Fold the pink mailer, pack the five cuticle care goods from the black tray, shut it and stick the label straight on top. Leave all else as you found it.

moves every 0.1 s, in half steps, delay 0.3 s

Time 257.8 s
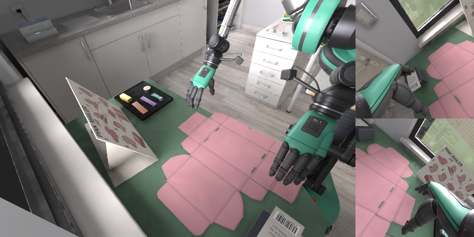C545 R512623397500600499429499430096t515488623i521606624m504606625r487607622l472604602e568512454 L555604312500600500571500570096t515512623i521394624m504394625r487393622l472396602e641573280

hold
B499498500
B498493500
B495486501
B493480502
B490473502
B488467502
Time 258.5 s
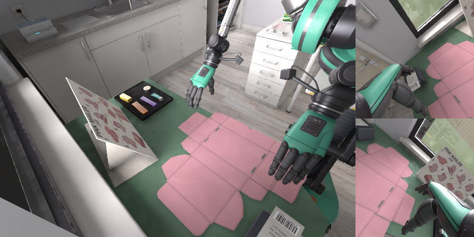C545 R512623398500600499429499430096t515488623i521606624m504606625r487607622l472604602e568512455 L554604313500600500571500570096t515512623i521394624m504394625r487393622l472396602e641573281

R499500502 B486461502
B485458503
B483454503
B482452503
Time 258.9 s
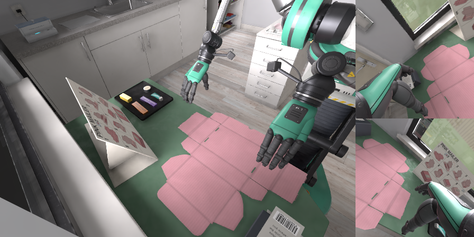C545 R506623408500600499429499429096t515488623i521606624m504606625r487607622l472604602e563512465 L549605324500600500571500571096t515512623i521394624m504394625r487393622l472396602e637573291

B482450503
B482451503
B483452503
B484454503
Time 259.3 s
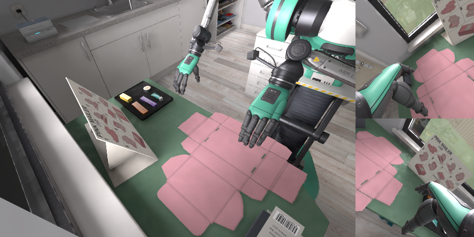C545 R498623426500600499430499429096t515488623i521606624m504606625r487607622l472604602e554512481 L541605342500600500570500571096t515512623i521394624m504394625r487393622l472396602e629573308

B485456503
B485461502
B487466502
B490472502
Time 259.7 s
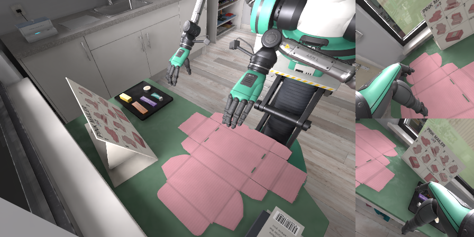C545 R489623443500600499431499428096t515488623i521606624m504606625r487607622l472604602e544512499 L533605360500600499570500572096t515512623i521394624m504394625r487393622l472396602e621573327

B493478502
B495486501
B497493500
L503498497
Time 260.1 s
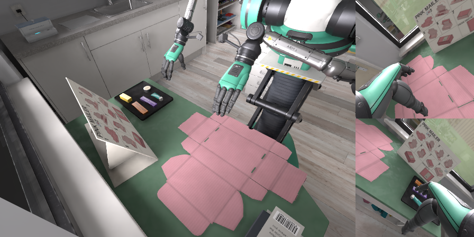C545 R483623455500600499431499428096t515488623i521606624m504606625r487607622l472604602e537512512 L527604372500600499569501572096t515512623i521394624m504394625r487393622l472396602e615573341

hold
hold
hold
hold
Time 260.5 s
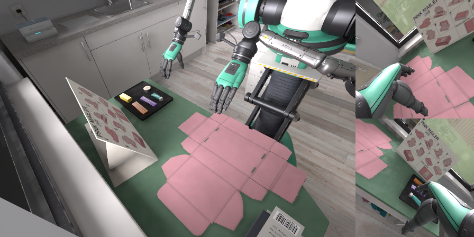C545 R481623457500600499431499428096t515488623i521606624m504606625r487607622l472604602e535512516 L526604374500600499569500572096t515512623i521394624m504394625r487393622l472396602e614573344

hold
hold
hold
E512496
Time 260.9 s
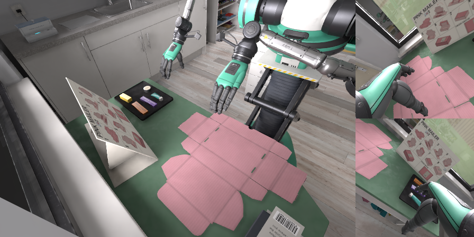C545 R481623457500600499431499428096t515488623i521606624m504606625r487607622l472604602e535512516 L526604374500600499569500572096t515512623i521394624m504394625r487393622l472396602e614573344

E538487
E568476
E588469
E586469
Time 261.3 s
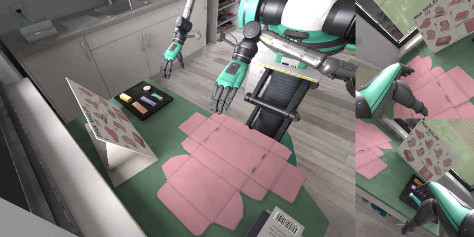C545 R481623457500600499431499428096t515488623i521606624m504606625r487607622l472604602e535512516 L526604374500600500569500572096t515512623i521394624m504394625r487393622l472396602e614573344

E563478
hold
hold
hold
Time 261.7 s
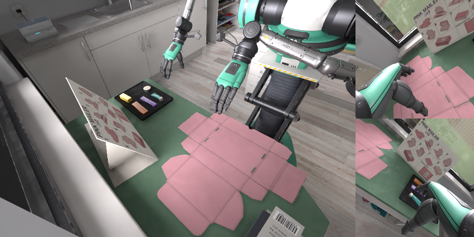C545 R481623457500600499431499428096t515488623i521606624m504606625r487607622l472604602e535512516 L526604374500600500569500572096t515512623i521394624m504394625r487393622l472396602e614573344

hold
hold
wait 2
R501500499
R503506494
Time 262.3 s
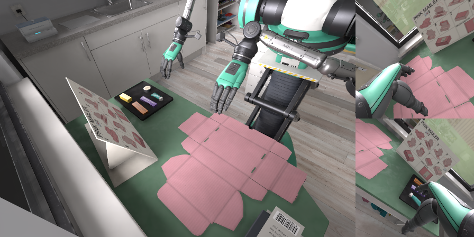C545 R481623457500600499431499428096t515488623i521606624m504606625r487607622l472604602e535512516 L526604374500600500569500572096t515512623i521394624m504394625r487393622l472396602e614573344

R505512487499498501500
R508520479499494501500
R512528472496492501500
R517532462496492501500e470562536
R520534451496492501500e467576538
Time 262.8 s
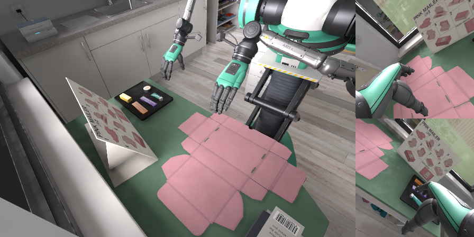C545 R482625455500600499432499427096t515488623i521606624m504606625r487607622l472604602e534514517 L526604374500600500569500572096t515512623i521394624m504394625r487393622l472396602e614573344

R525534441496490504500e465588533
R531532433496488504500e465598530
R535526423493486504500e465606521
R540520419493486504500e468610516
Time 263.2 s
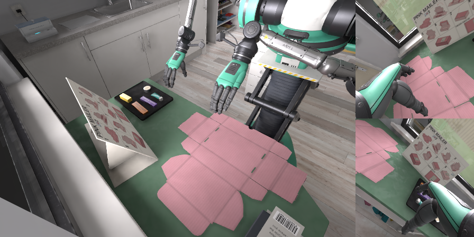C545 R485632447499600496436496423096t515488623i521606624m504606625r487607622l472604602e529525524 L526604374500600500569500572096t515512623i521394624m504394625r487393622l472396602e614573344

R543514417493486504500e472616505
R546506414494486505500
R547500415494486505500
R545494422494486505500
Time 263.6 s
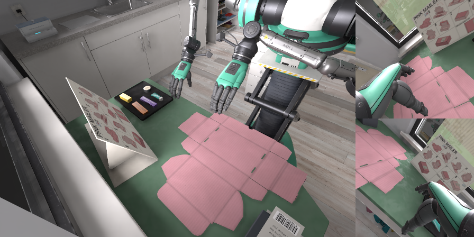C545 R492637431497600492444491418096t515488623i521606624m504606625r487607622l472604602e522546528 L526604374500600499569500572096t515512623i521394624m504394625r487393622l472396602e614573344

R542490431493488504500
R539486439494488503500
R534484449496490504500
R527486461497492503500
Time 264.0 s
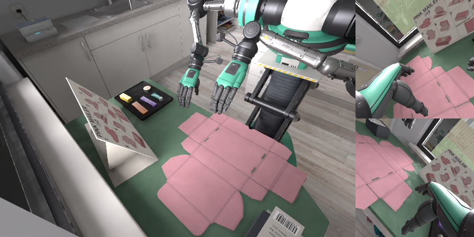C545 R501636414494599488453486413096t515488623i521606624m504606625r487607622l472604602e517568525 L526604374500600500569500572096t515512623i521394624m504394625r487393622l472396602e614573344

R518490472
R510494485499498501500
hold
hold
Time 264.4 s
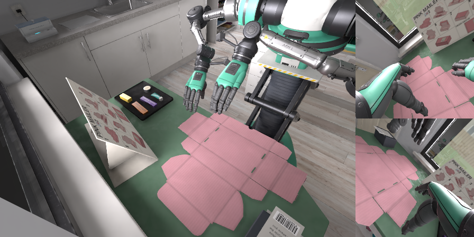C545 R508634404493599485459483410096t515488623i521606624m504606625r487607622l472604602e515582520 L526604374500600500569500572096t515512623i521394624m504394625r487393622l472396602e614573344

R507502499497500500500 L501502499500502500500m500501500r500501500
R540510493488502505500t500506501i500494501m500494500r500494500l500496502 L502514487500516500500t500494501i500506501m500506500r500506500l500504502
R580518486477504510500t500511501i500489501m500488500r500488500l500491504 L502530473500530500500t500489501i500511501m500512500r500512500l500509504
R605522484470504514500t500511501i500488501m500488500r500488500 L506538465500536500500t500488501i500512501m500512500r500512500l500507504
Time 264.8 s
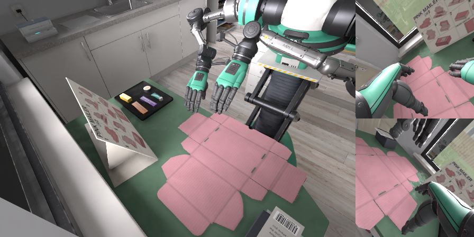C545 R508633403493598484460482410096t515488623i521606624m504606625r487607622l472604602e515584518 L526604374500600500569500572096t515512623i521394624m504394625r487393622l472396602e614573344

R608520481468504516500t500512500i500488500m500488500r500488500l500496502 L507540463501538501500t500487500i500512500m500512500r500512500l500504502
R608522481468504516500t500506500i500498500m500498500r500494500l501495503 L506540465501538501500t500488500i500511500m500512500r500512500l501506503
R605522481468504516500t500513500i500495500m500497500r500495500l501493503 L504540466500538500500t500488500i500510500m500512500r500512500l501511503
R604524483468504516500t500502500i500499500m500498500r500498500l500492502 L504538466499538501500t500488500i500511500m500512500r500512500l500515502
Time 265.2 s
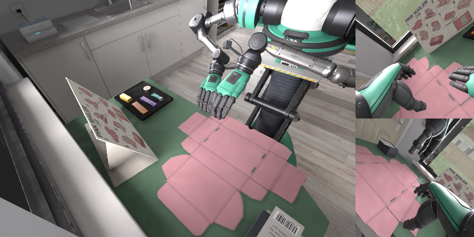C545 R526637399483593467460463417075t515501624i521591626m504592625r488592622l472596606e521596519 L527611368500600500584500554074t515498624i521409626m504408625r488408622l472404606e622576340

R601526482468504516500t500503500i500496500m500495500r500496500l500495501 L504538466500538500500t500489500i500512500m500512500r500512500l500514501e539508489
R593542482473504515500i500497500m500495500 L504540466501538501500t500491500i500511500m500510500r500507500l500511500e533506491
R577558483478504512500t500512500i500495500m500497500 L504538466501538501500t500497500i500506500m500505500r500505500l500504500
R545574480487502507500t502529495i500487499m500494499e550536481 L503540465500538500500t500497500i500503500m500503500r500503500l500503500
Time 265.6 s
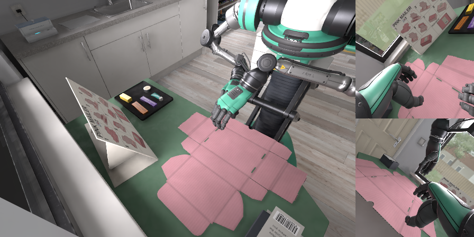C545 R544641395474583450462444427064t515509625i521588626m504589625r488588622l472587609e534611518 L527619362500600499595500532047t515484624i521422626m504422625r488422622l473419609e629579337

R511572476t500502500i500498500m500498500e519524474 L503540465500538500500t499500500m500501500l500503500
R480550464t499487500i500504500m500501500 L503540465500538500500t500493499i500505499m500503500
R468522459m500502500 L503540465501538501500t500498500i500501500m500501500l500501500
R474502469t500491500m500501500 L503538465501538501500t500499500i500499500
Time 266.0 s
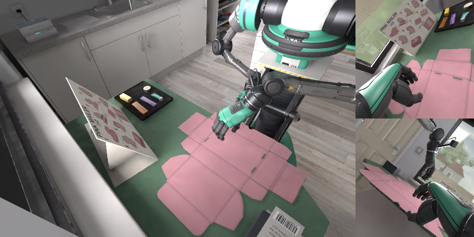C545 R557652390467573441464432436038t516527623i521578625m504583625r488585622l472587609e551622516 L528627355501600500600499506033t515478625i521430626m504430625r488429622l472426610e635581336

L504538466500538500500m500499500
L504538466499538501500
L504540466499538501500
L504540463500538500500
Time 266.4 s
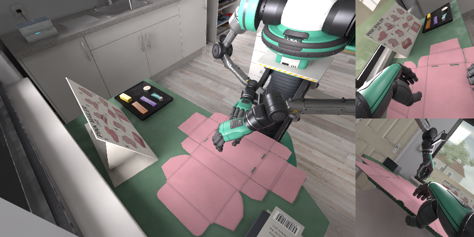C545 R552657384467573441464432436060t515510624i521584625m504584625r488585622l472587609e551626510 L528635348500600500598500479029t515476624i521431625m504431625r488430622l472428610e636584336

L504542466500540500500
L503546468500538500500
L502552473499532501500
L502554482499520501500
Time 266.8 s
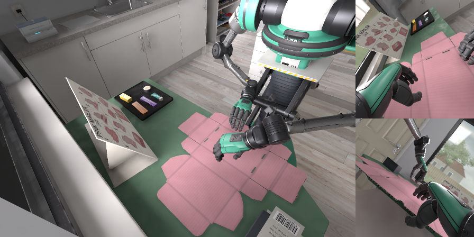C545 R552657384467573441464432436060t515509624i521584625m504585625r488585622l472587609e551626510 L529644340500600500587500450030t515476624i521431625m504431625r488430622l472428610e631588340

L503552492499510501500
L501534499
hold
hold
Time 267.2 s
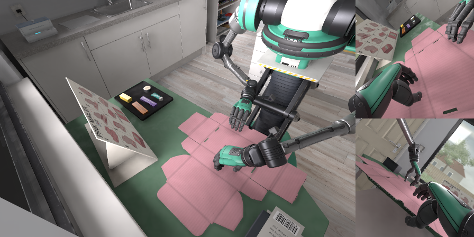C545 R552657384467573441464432436060t515509624i521584625m504585625r488585622l472587609e551626510 L529655336500600500578501437030t515476624i521431625m504431625r488430622l472428610e624592344

hold
Lt500499500
hold
R497500497
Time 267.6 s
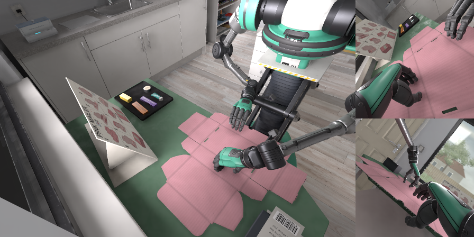C545 R552657384467573441464432436060t515509624i521584625m504585625r488585622l472587609e551626510 L529655336500600500578500437031t515476624i521431625m504431625r488430622l472428610e624592345

hold
hold
Lt500498501
hold
hold
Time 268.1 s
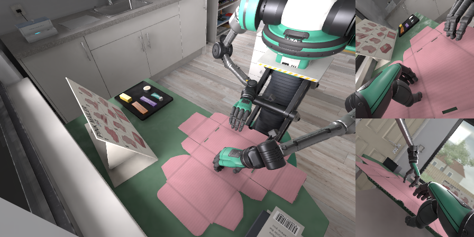C545 R552657384467573441464432436060t515509624i521584625m504585625r488585622l472587609e551626510 L529655336500600500578500437031t515476624i521431625m504431625r488430622l472428610e624592345

R493458496506506497500 L501516499501500499500
R488416490514512492500e496506481
R482394481520516487500e496516457 Lt499499500
R475398474523518484500t500501500e500526429
R470402468525518483500t500502500e504530404
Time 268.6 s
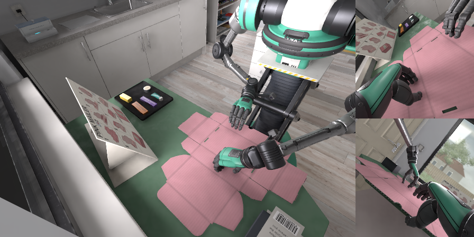C545 R551651384466575443462434435061t515508624i521584625m504584625r488585622l472587609e551626509 L529655336501600500577499437030t515475625i521431625m504431625r488430622l472428610e623592345

R462404462525516483500t500503501e500524383
R455410454525510483500 Lt499499499
R450418446525504483500t500504500
R446426439525500483500e474478363
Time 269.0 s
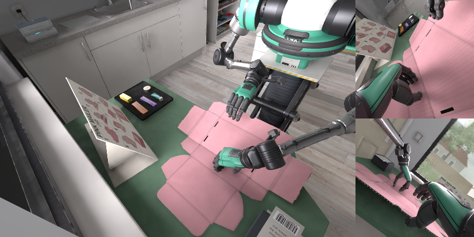C545 R546632380470587460447450432062t515507624i521584625m504584625r488585622l472587609e550630497 L529655336501600500577499437030t515475625i521431625m504431625r488430622l472428610e623592345

R448440442520500484500t501504500e462464383
R481480479506500495500
R519524523490500507500
R542552548483500514500
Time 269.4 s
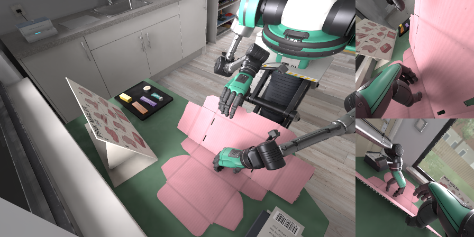C545 R537616370481595476440469426060t514509624i521584625m504584625r488585622l472587609e547630470 L529655336500600500578500437030t515476624i521431625m504431625r488430622l472428610e623592345

R545562548481500515500t501501500
R542568543481498515500
R538570538481496515500e510496608 L503508500m500499500
R533576532481492515500e501486600 L511476503500496500500t499498500e530488480
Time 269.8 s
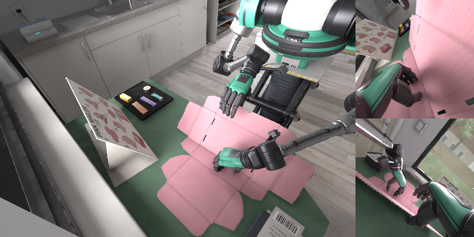C545 R540620374476593471442462428059t515511625i521584625m504584625r488585622l472587609e546630473 L529655336500600500578500437030t515476624i521431625m504431625r488430622l472428610e623592345

R527580526480486513500t499500500 L524444505500490503500t499499501e558478465
R525584524480482513500 L546436509503478506500t500500501
R522586521480482513500t499499500 L567458517505470509500t501501500m500501500
R516588515483484511500 L580482521505464509500
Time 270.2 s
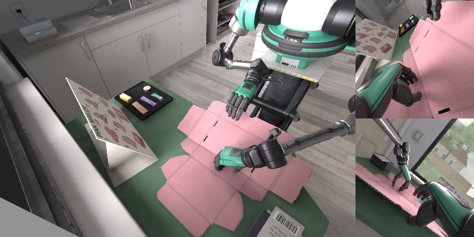C545 R547635380468585457449447432059t516511625i521584625m504584625r488585622l472587609e549630495 L530652336500600500579500438029t514475624i521431625m504430625r488430622l472428610e625591343

R514576515486488508500t500499500 L577488521507464510500
R523536539491492505500e499484537 L567494525505466512500
R530490562496498501500e492472551 L557498532504466516500
R504444554499502496500 L551502537501466518500
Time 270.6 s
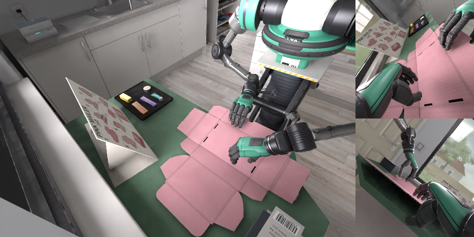C545 R551653384467574442463433435059t515510625i521584625m504584625r488585622l472587609e550625510 L546644340493600502591508460030t515475624i521431625m504431625r488430622l472428610e653589336

R468422527499506490500 L550500539502466520500
R441432501499510479500 L548504537504468519500
R433456486498514472500 L547504536504468519500
R431474479498518466500 L548502537501468518500
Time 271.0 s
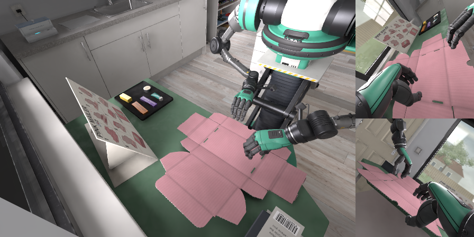C545 R554648393468573440463432437060t515510625i521584625m504584625r488585622l472587609e548621517 L555644345481598501596518480030t515475624i521431625m504431625r488430622l472428610e668587336

R433480478497518465500e477500478 L548502540501466518500
R436482478497518465500e474500475 L544502544501468521500
R434484479497518467500e475500474 L536504551499474525500
R434486479498518466500e478502474 L517508566499486531500
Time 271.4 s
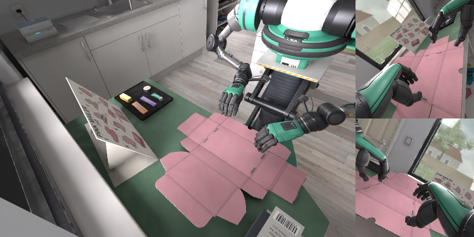C545 R541640391478578442444441442060t515510625i521584625m504584625r488585622l472587609e543618517 L565644353469595497595532502030t515475624i521431625m504431625r488430622l472428610e683588341

R433486478497518465500e480500472 L499512578497498535500
R436486478497518465500e478500471 L484514583496506537500e517578574
R436486478497518467500 L479516583496512537500
R441488481498516469500 L477516578496514534500
